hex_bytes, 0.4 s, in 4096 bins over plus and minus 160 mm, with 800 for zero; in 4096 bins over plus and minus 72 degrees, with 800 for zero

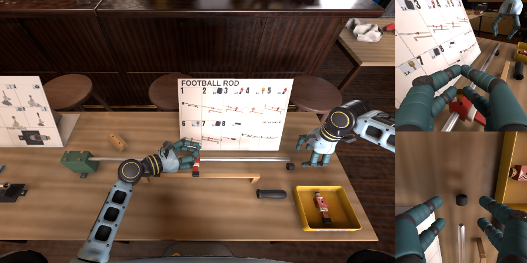R 391 582 308, -1 100 0, -1 0 -100, 50, tips 19 -33 131, 19 33 131, -19 33 131, -19 -32 131. L -9 547 310, 83 27 49, 51 0 -86, 0, tips 19 5 131, 19 -6 131, -19 -13 131, -19 10 131. Base. Head 0 54. Camera 691, 0 81 58, 100 0 0

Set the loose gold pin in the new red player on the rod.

8008008008008008008D38008008008008008008008008008008008007A4823842800800800FFF800800800800800800800800800800800800800800800800800
